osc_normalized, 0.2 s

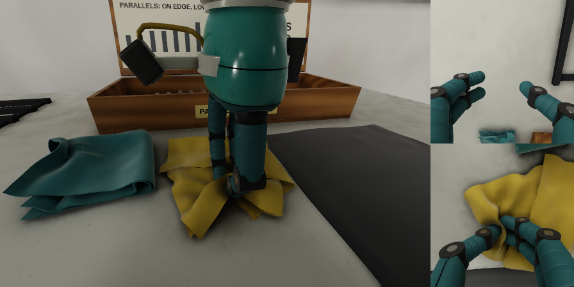R 335 -60 25, 2 0 -100, 100 0 2, 0, tips 0 -9 146, 12 6 147, -12 6 146. L 404 404 146, 1 0 -100, 100 1 1, 44, tips 0 31 146, 12 -30 147, -12 -30 146. Base. Head -10 30. Camera 193 -16 155, 85 -15 -50, -18 -98 0

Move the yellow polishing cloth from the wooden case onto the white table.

[-0.003, 0.000, 0.005, 0.000, 0.000, 0.000, 0.62, 0.000, -0.184, 0.037, 0.000, 0.173, 0.027, 0.000, 0.175, 0.028, 0.000, 0.000, 0.000, 0.000, 0.000, 0.000, 0.31, 0.000, 0.000, 0.000, 0.000, 0.000, 0.000, 0.000, 0.000, 0.000, 0.000, 0.000, 0.000, 0.000, 0.000]
